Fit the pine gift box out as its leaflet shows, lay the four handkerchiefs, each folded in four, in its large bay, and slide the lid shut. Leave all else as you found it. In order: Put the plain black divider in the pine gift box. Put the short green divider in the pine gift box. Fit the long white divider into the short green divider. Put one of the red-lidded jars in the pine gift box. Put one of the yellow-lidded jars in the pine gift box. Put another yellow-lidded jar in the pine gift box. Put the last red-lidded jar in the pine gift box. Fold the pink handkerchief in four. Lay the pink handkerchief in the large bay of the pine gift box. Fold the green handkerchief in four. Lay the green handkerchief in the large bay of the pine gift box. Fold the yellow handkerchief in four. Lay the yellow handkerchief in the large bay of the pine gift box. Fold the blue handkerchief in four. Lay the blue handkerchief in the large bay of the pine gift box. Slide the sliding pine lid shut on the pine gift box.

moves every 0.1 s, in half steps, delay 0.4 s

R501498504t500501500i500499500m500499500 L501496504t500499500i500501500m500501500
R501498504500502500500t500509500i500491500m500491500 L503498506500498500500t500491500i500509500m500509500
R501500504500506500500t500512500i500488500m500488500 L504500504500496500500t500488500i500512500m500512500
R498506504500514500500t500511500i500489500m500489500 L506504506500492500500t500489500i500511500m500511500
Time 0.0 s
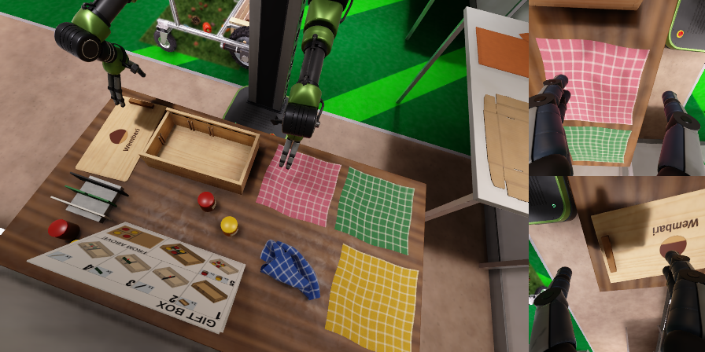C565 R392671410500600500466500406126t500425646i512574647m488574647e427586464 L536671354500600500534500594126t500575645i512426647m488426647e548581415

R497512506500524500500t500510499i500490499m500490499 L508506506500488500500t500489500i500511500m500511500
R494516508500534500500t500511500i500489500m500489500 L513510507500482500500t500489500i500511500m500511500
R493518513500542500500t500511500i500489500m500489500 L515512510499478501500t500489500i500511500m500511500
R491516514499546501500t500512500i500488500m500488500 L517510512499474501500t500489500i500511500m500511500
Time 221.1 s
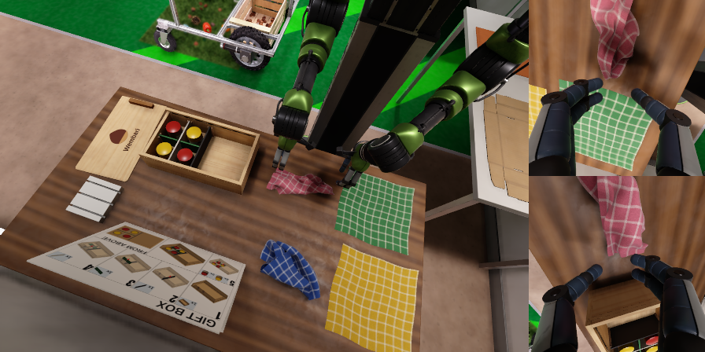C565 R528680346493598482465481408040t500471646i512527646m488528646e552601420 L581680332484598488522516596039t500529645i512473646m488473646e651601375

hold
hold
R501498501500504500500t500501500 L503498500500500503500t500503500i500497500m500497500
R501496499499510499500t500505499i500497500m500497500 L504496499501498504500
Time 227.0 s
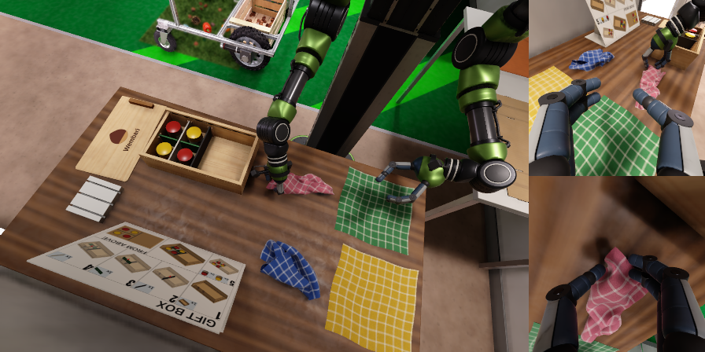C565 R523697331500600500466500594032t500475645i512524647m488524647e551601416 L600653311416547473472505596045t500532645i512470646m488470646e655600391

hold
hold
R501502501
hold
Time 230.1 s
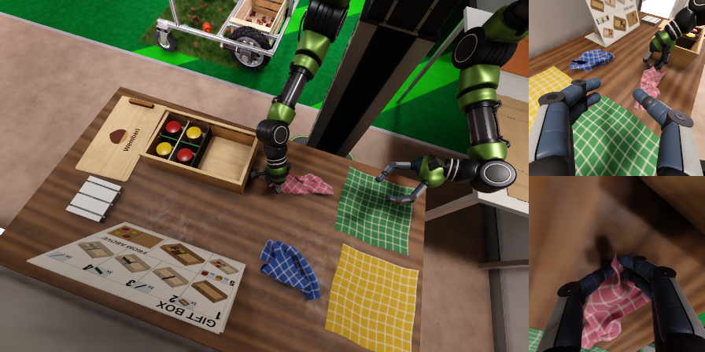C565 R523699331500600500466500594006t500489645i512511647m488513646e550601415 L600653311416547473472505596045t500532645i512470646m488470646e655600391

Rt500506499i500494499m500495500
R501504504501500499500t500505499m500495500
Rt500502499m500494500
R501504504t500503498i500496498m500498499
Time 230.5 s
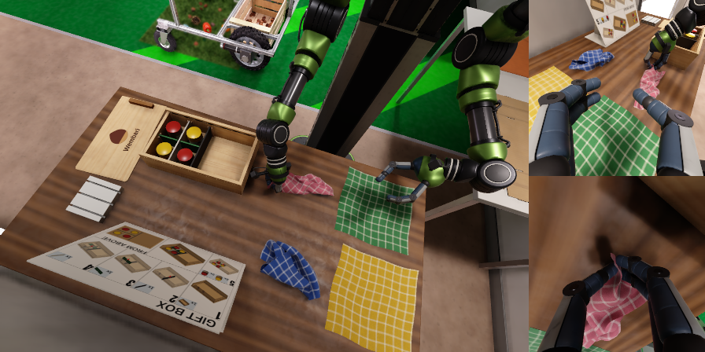C565 R523699331500600500466500594000t500493646i512506647m488509647e550601415 L600653311416547473472505596045t500532645i512470646m488470646e655600391

Rt500509496i500492496m500494497
R501502501t500515493i500488494m500490495
Rt500519491i500485493m500487494
hold
R501502504t500518491
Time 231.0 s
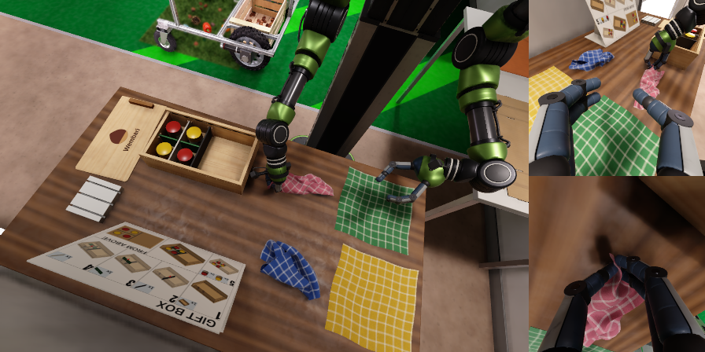C565 R522699331500600500466500594000t500493647i512505648m488507647e550601415 L600653311416547473472505596045t500532645i512470646m488470646e655600391

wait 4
R503500503
R503496503500498500500
R503486503
R503476503
R504466502500498500500
R504460502499496501500
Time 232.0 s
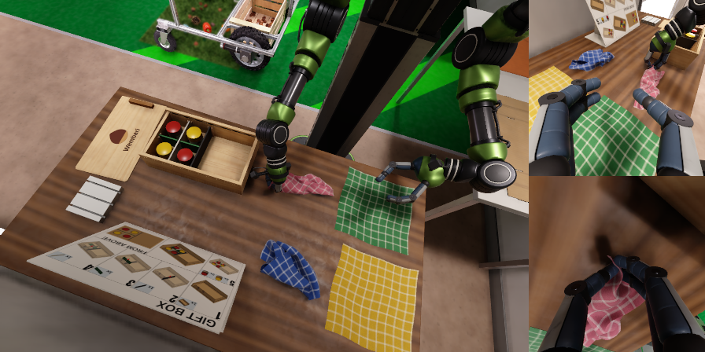C565 R523699331500600500466500594000t500495646i512504647m488507647e550601415 L600653311416547473472505596045t500532645i512470646m488470646e655600391

R506458500
R507456502499494501500
R511450497496492504500
R518442496494488508500
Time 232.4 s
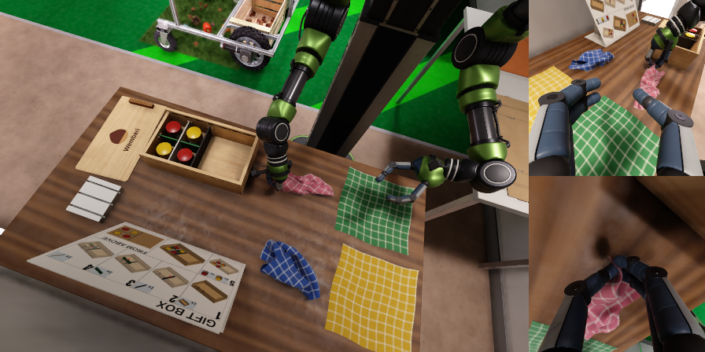C565 R523695331500600500465500593000t500495646i512504647m488507647e551601417 L600653311416547473472505596045t500532645i512470646m488470646e655600392

R524434496490484512500
R528430495490482515500
R531428495487482515500
R530428494485482517500
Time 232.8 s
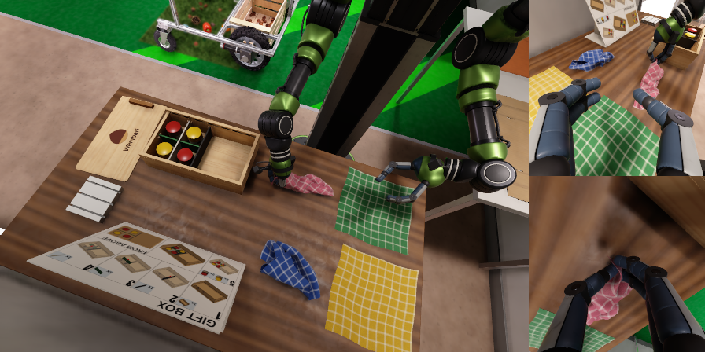C565 R524688330498600498461501592000t500495646i512504647m488507647e552601420 L600653311416547473472505596045t500532645i512470646m488470646e655600391

R531428495485482517500
R530428494487480518500
R530428494488480517500
R530428494488480517500
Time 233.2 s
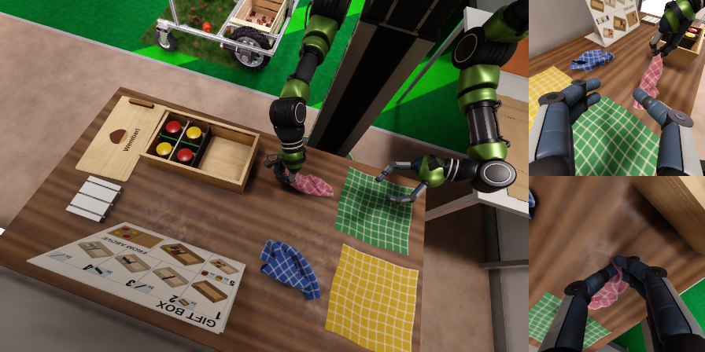C565 R529676329490599492452503588000t500495646i512504647m488507647e555601427 L600653311416547473472505596045t500532645i512470646m488470646e655600391

R533426491487480515500
R536424491486480514500
R538422488484480512500
R538422488484480512500
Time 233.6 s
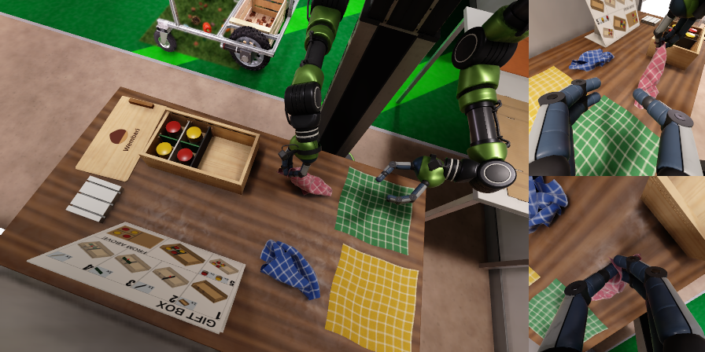C565 R533664328482597483442504581000t500495646i512504647m488507647e555599434 L600653311416547473472505596045t500532645i512470646m488470646e655600391

R540422487484480512500
R539422485484480512500
R540422487484480512500
R540422487484480512500
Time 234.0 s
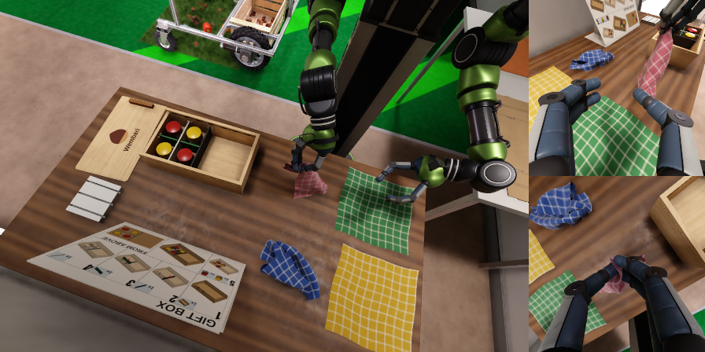C565 R539652326476593473433505574000t500495646i512504647m488507647e554598439 L600653311416547473472505596045t500532645i512470646m488470646e655600391

R539420485484480512500
R539420485486480511500
R534422487484480510500
R530424488484480507500
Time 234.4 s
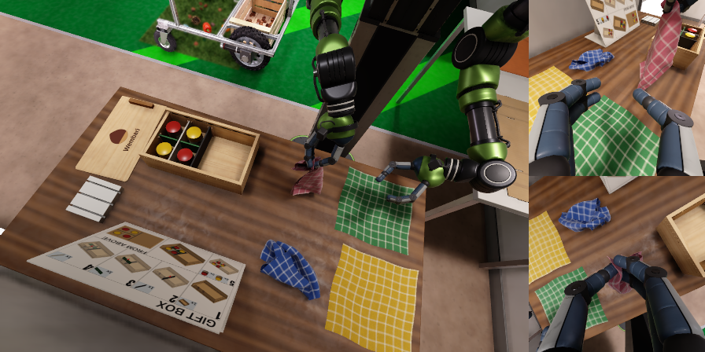C565 R545639323473588462424506565000t500495646i512504647m488507647e552598441 L600653311416547473472505596045t500532645i512470646m488470646e655600391

R524426491483482505500
R523426492483482502500
R521426493482482501500
R520426492482482501500
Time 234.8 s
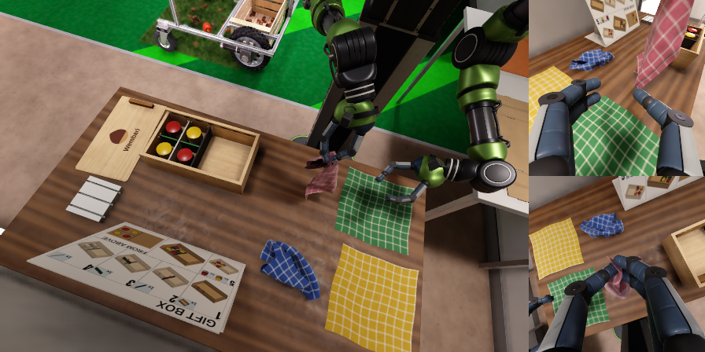C565 R551626320473583451417506556000t500495646i512504647m488507647e549598442 L600653311416547473472505596045t500532645i512470646m488470646e655600391

R519432493483484502500
R516440493484486501500
R513454496487490501500
R509468497492492500500
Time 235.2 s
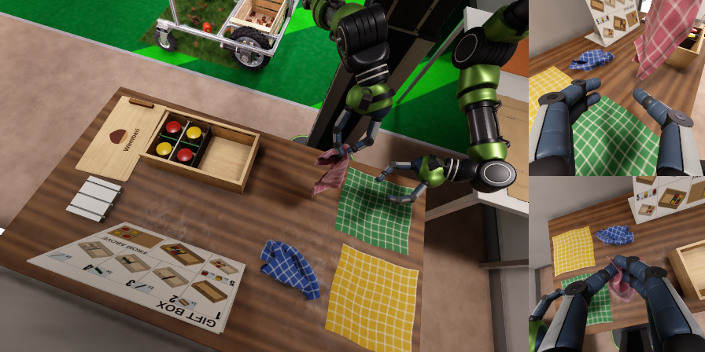C565 R555613318477577440412509546000t500495646i512504647m488507647e549598442 L600653311416547473472505596045t500532645i512470646m488470646e655600391

hold
hold
R501496501
hold
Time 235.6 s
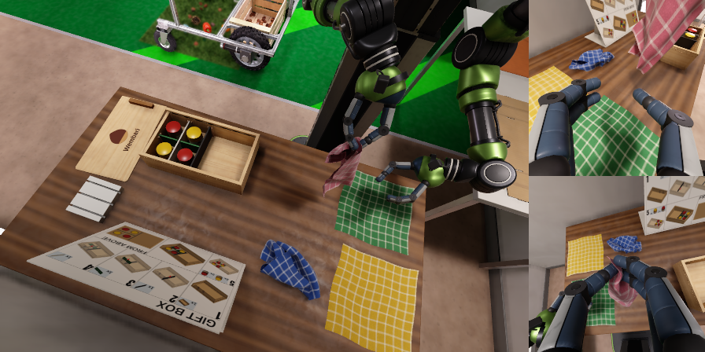C565 R558604316481571433408512538000t500495646i512504647m488507647e549598441 L600653311416547473472505596045t500532645i512470646m488470646e655600391

hold
hold
hold
hold
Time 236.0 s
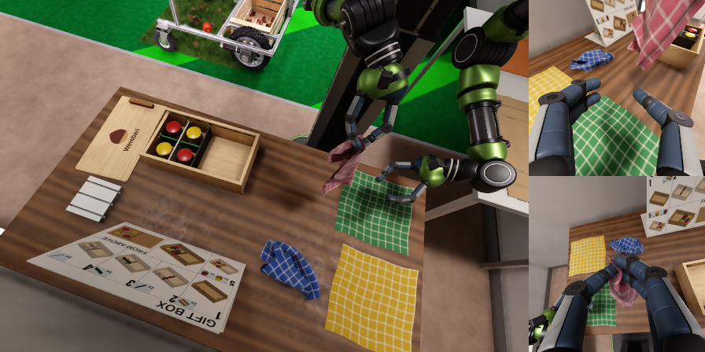C565 R558602316482571431408513537000t500495646i512504647m488507647e549598441 L600653311416547473472505596045t500532645i512470646m488470646e655600391

hold
hold
hold
hold
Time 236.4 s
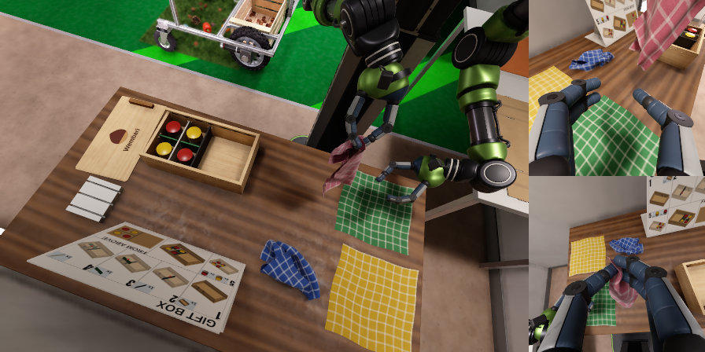C565 R558602316482571431408513537000t500495646i512504647m488507647e549598441 L600653311416547473472505596045t500532645i512470646m488470646e655600391

hold
hold
hold
R501506504 L501500501501498499500t500499500i500501500m500501500
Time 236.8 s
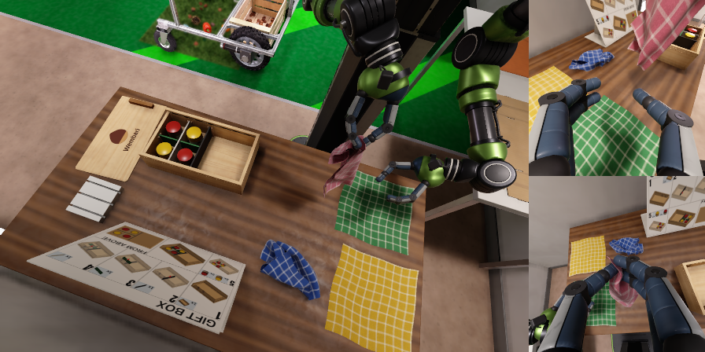C565 R558602316482571431408513537000t500495646i512504647m488507647e549598441 L600653311416547473472505596045t500532645i512470646m488470646e655600391

R504514504503500500500 L501500501503496497500t500495500i500505500m500505500
R507528507504500499500 L503500500506492494500
R508540509506500497500 L504502499509490492500t500495500m500505500
R511554512507502496500 L504502496513488488500t500498500i500501500m500501500
R512562513509502495500 L506504494516486485500t500495498i500504499m500504499
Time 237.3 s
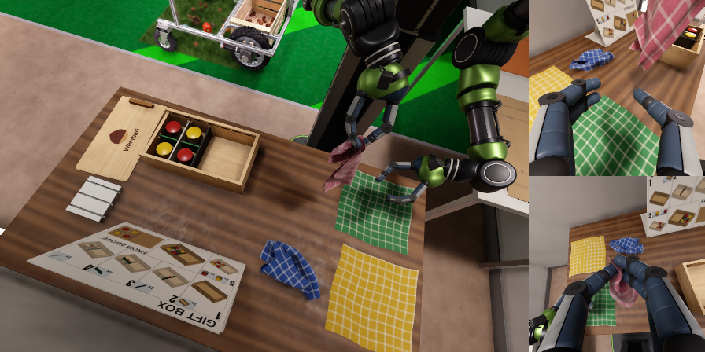C565 R558603316482571431408513537000t500495646i512504647m488507647e549598441 L600653311416548473471504596044t500531645i512470646m488470646e655600391

R515570513510502493500 L506504494517484483500t500498500i500501500m500501500
R515572513510500493500 L506504494517484483500t500495499i500504499m500504499
R515572513511500495500 L506504494517484483500t500502501i500499501m500499501
R515572513510500496500 L506504494517484483500t500502501i500500501m500499501
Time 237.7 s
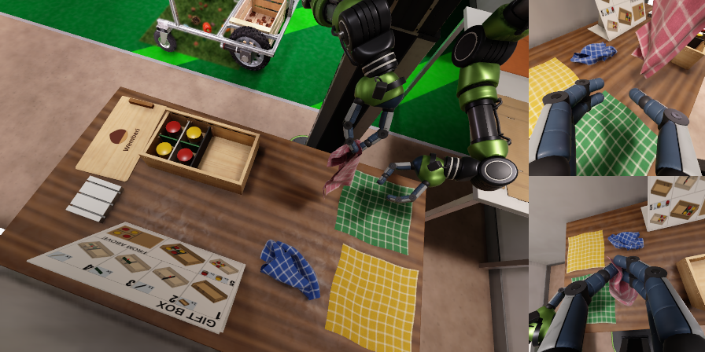C565 R560610317483573434408513538000t500495646i512504647m488507647e549597442 L600654310421554471466501594034t500526645i512474646m488475646e655600393

R515572513510500496500 L504504493519484485500m500499501
R515574513510502493500 L503504494519484485500
R514572514510502493500 L503504494517484483500
R511568514509502495500 L503504494517484483500
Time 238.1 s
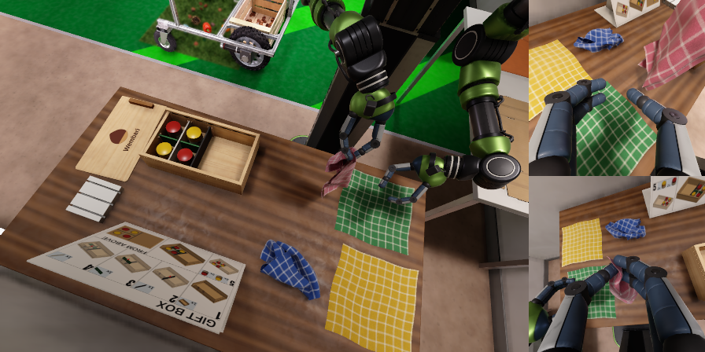C565 R562622319485578439409513539000t500495646i512504647m488507647e548597445 L602655309429564470457495590030t500523645i512476646m488477646e655600393

R507558513507500496500 L502506496519482485500
R500546511 L499506496519482488500
R496538510504498496500 L497508497517480489500
R494534508 L496508496517480489500
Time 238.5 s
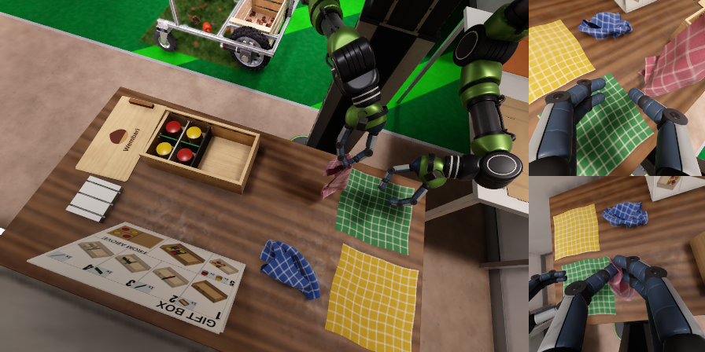C565 R565634321487582444410514541000t500495646i512504647m488507647e547596446 L602656308438573471449490585032t500525646i512476647m488476647e656600393

R493532510503500497500 L493508498517480489500
R493532510503500497500 L490508498517480489500
R490532512504500496500 L487508501514482489500
R486532514 L487510501513482490500
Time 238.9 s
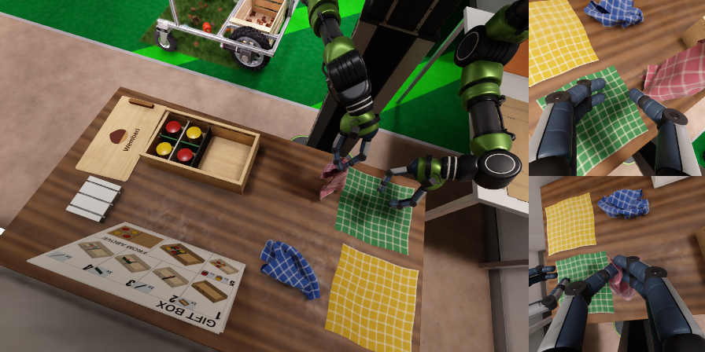C565 R565642323489584446410515541000t500495646i512504647m488507647e547596446 L602658307447581473439486578032t500525646i512476647m488476647e656600392

R484532515504498496500 L486510502513482490500
R481532518504498496500 L484512504512484492500
R481532518504498496500 L483512505512484492500
R478530518504500496500 L482512504512484492500
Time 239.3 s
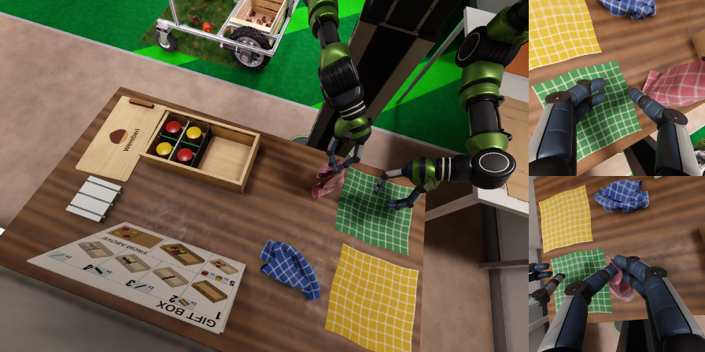C565 R563648324491585448410516541000t500495646i512504647m488507647e548596447 L601659307455586476430483569032t500525646i512476647m488476647e657600391

R478530518506500497500 L480512505512484492500
R478530518506500497500 L480512505510484493500
R480530516504498496500 L480514505510484493500
R481530518506498494500 L480514505510484493500
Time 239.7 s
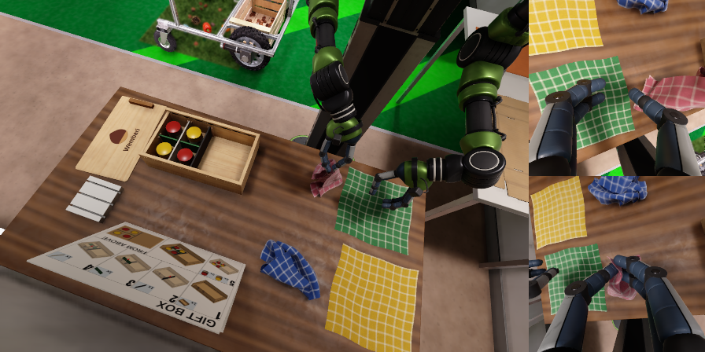C565 R560653327494586450410517541000t500495646i512504647m488507647e551596448 L598662307462590478422482561032t500525646i512476647m488476647e658600390

R480530516 L482512504510484493500
R480530519504500496500 L482512504512484492500
R478530518504500496500 L480512505512486492500
R478530521506500494500 L480514505512484492500
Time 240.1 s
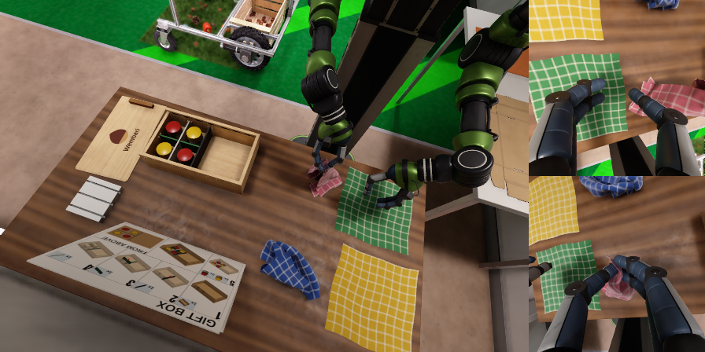C565 R557659330496588452410518541000t500495646i512504647m488507647e554596448 L595664308468593481416482552032t500525646i512476647m488476647e658601389

R477528519 L476514506510484493500
R475528521507498496500 L472516508510482493500
R474528522507498496500 L467518512509482492500
R473528523507498496500 L464520512510480490500
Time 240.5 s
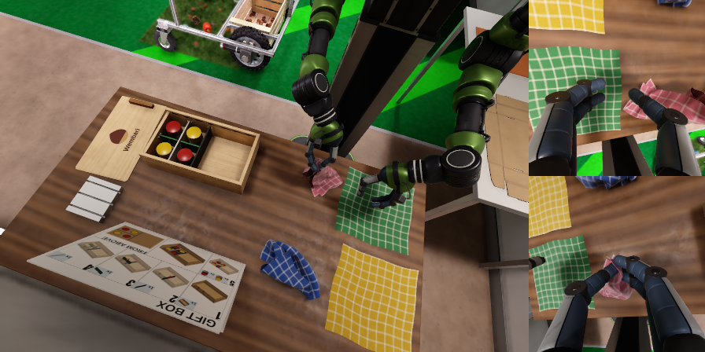C565 R553664333498589455411519541000t500495646i512504647m488507647e557596447 L592666308475595485411483543032t500525646i512476647m488476647e658601387

R471526525507500496500 L461520515510480490500
R470526526507500496500 L460522513510480490500
R468526525 L461522515509480492500
R470526526504498496500 L461522515507480490500
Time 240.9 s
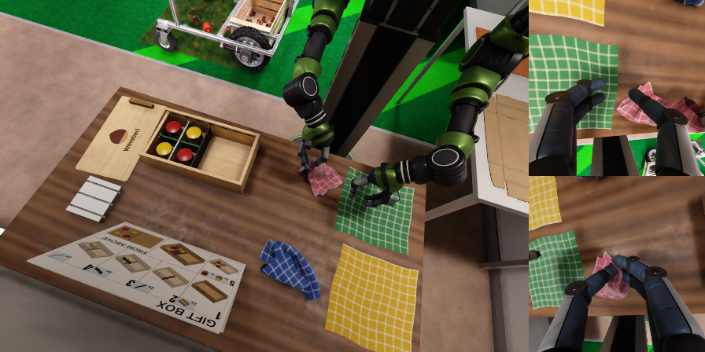C565 R549669336501591458411520541000t500495646i512504647m488507647e560596445 L587669310481597488407486533032t500525646i512476647m488476647e658601384

R471526525506498494500 L461520515507480490500
R471526525507498496500 L460520516510480490500
R471526525507500496500 L459520515510480490500
R471526525507500496500 L460520513509482492500
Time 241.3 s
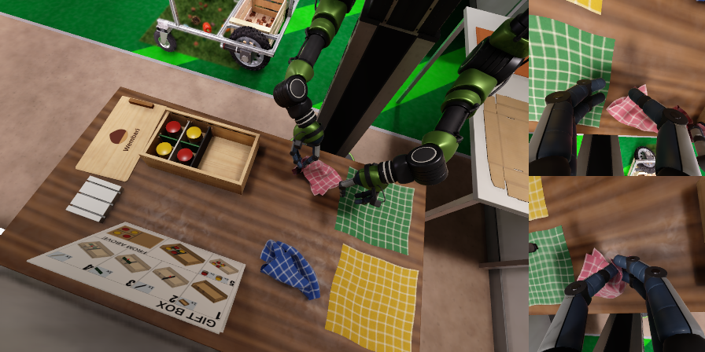C565 R544673340503592461411521541000t500495646i512504647m488507647e563596442 L581673312488599492403490521032t500525646i512476647m488476647e656601380

R473524523507500496500 L466520513507482490500
R475520521 L470516512506484492500
R483514517504500499500 L477512511506488494500
R490510512 L484508507503492497500
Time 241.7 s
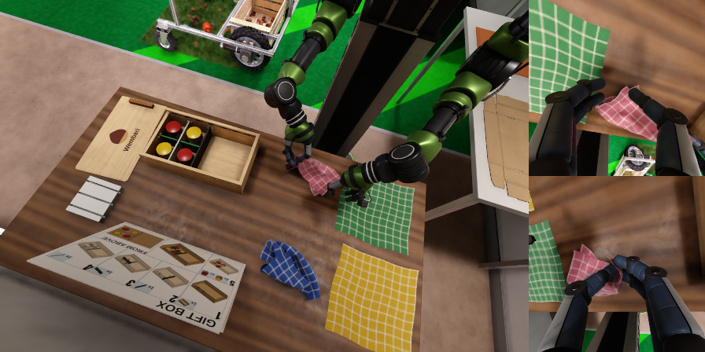C565 R539678344506593464412522541000t500495646i512504647m488507647e565597438 L574677314495600496401495509032t500525646i512476647m488476647e653601376

R493504507 L493504504501496499500
R498502504 L497500503
hold
hold
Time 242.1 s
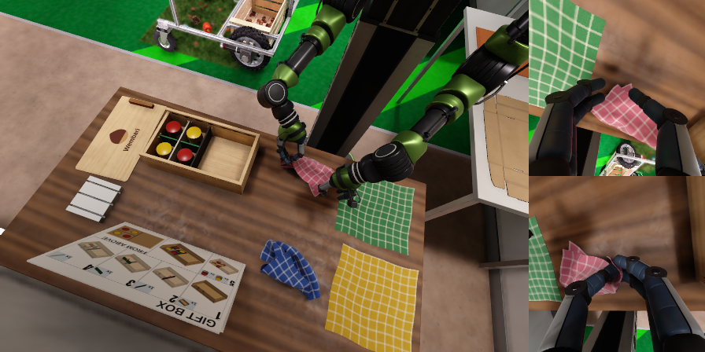C565 R535681347508594467412523542000t500495646i512504647m488507647e566598434 L569680316499600500400499501032t500525646i512476647m488476647e649601373

hold
L500500503500504500500t500495500i500506500m500505500
L498502504500508500500
L497504506500516500500t500497500i500502500m500502500
L494506508500524500500t500496499i500503499m500504499
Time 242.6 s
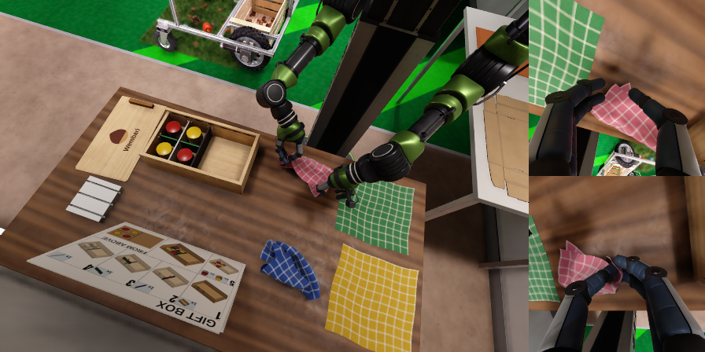C565 R535682348508594467412522542000t500495646i512504647m488507647e566598434 L569680316500600500400500499032t500525646i512476647m488476647e648601372

L493508510500534500500t500499500i500501500m500501500
L490510512500542500500t500495499i500504499m500504499
L490512512500546500500t500492497i500507498m500506498
L488512514501546501500t500500501i500500501m500501500
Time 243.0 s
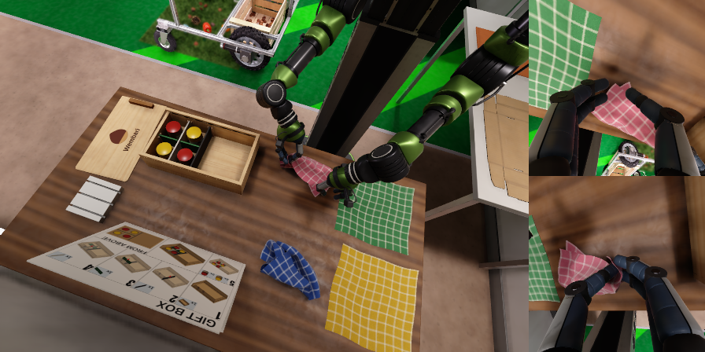C565 R535682348508594467412522542000t500495646i512504647m488507647e566598434 L568681316500600500400500505024t500521646i512480647m488480647e647601372

L488512514501546501500t500503501i500498501m500499501
L488512514500546500500m500497501
L488512514500546500500
L488512514500546500500
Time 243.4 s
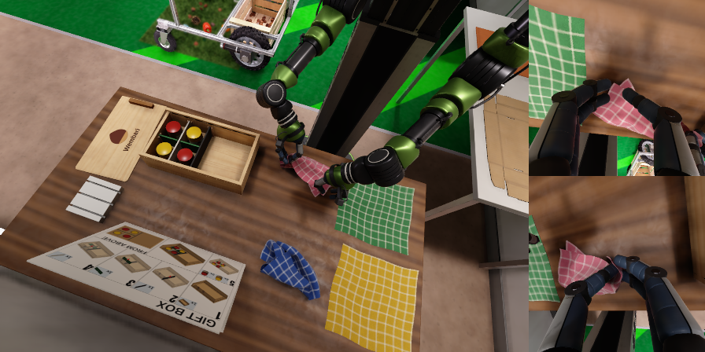C565 R535682348508594467412522542000t500495646i512504647m488507647e566598434 L566683318500600500404500528013t500515644i512485645m488485645e645601369

L490512512500546500500
L490512512500546500500
L488512514500546500500
L488512514501546501500
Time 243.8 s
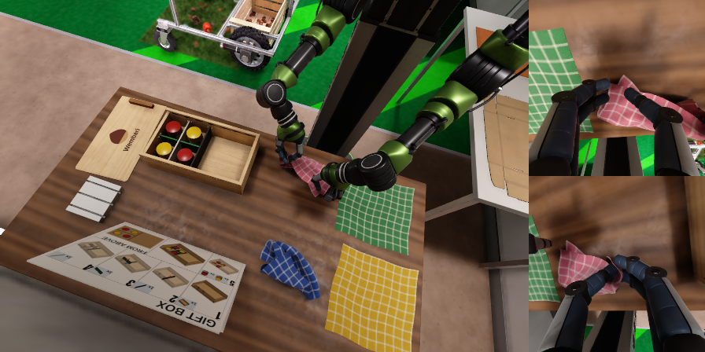C565 R535682348508594467412522542000t500495646i512504647m488507647e566598434 L564685320500600500415500552020t500519645i512482647m488482646e641600366

L488512514501546501500
L490510512500546500500
L490510512500542500500
L491508511500536500500
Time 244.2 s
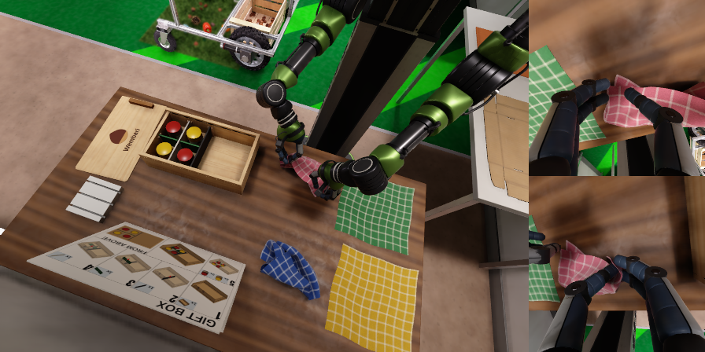C565 R535682348508594467412522542000t500495646i512504647m488507647e566598434 L562687322500600500431500573020t500519645i512482647m488482646e636598362

L494506508501528499500
L497504506500520500500
hold
hold
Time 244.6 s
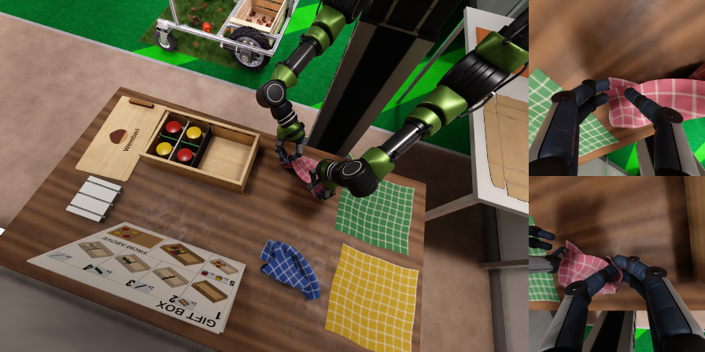C565 R535682348508594467412522542000t500495646i512504647m488507647e566598434 L560689324499600500452500588020t500519645i512482647m488482646e630596358

hold
hold
hold
L501502501
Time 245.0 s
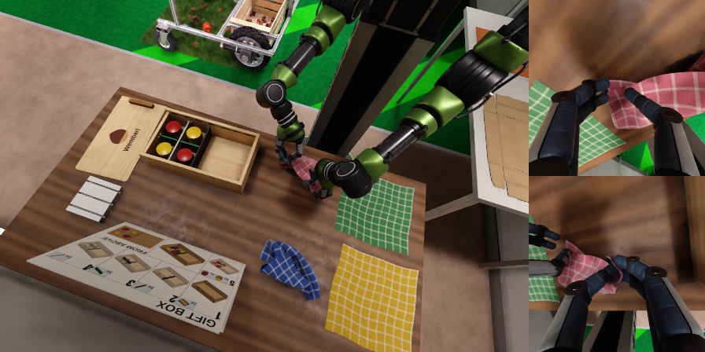C565 R535682348508594467412522542000t500495646i512504647m488507647e566598434 L560690325500600500462500593020t500519645i512482647m488482646e627595356

L501504501499500499500
L501510501
L501516501497500497500
L503524503496500498500
L501526504494500497500
L501526504
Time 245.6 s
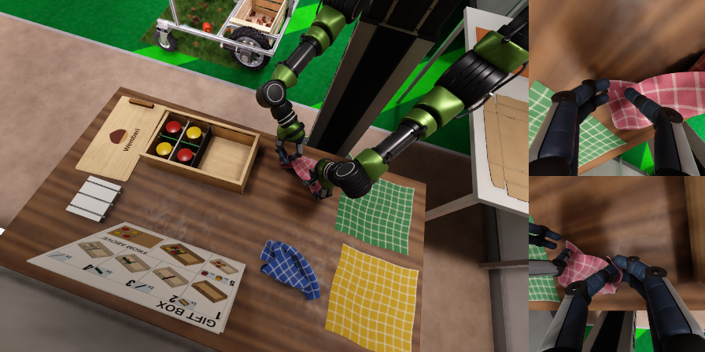C565 R535682348508594467412522542000t500495646i512504647m488507647e566598434 L560691325500600500462500593020t500519645i512482647m488482646e626595356

L503522503496500498500
L503518503496500498500
L503512503
L501506501
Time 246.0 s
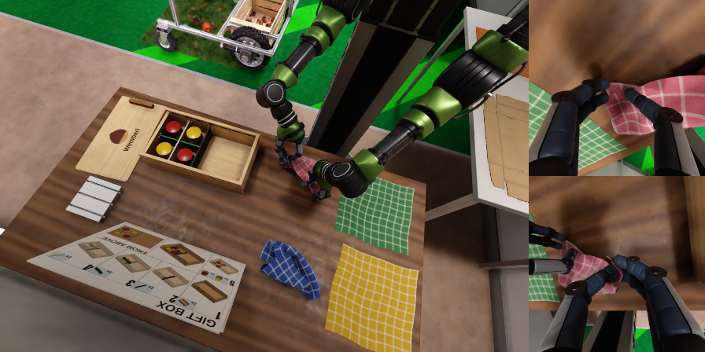C565 R535682348508594467412522542000t500495646i512504647m488507647e566598434 L560695325501600498462503593020t500519645i512482647m488482646e625594355

hold
hold
hold
L501500501
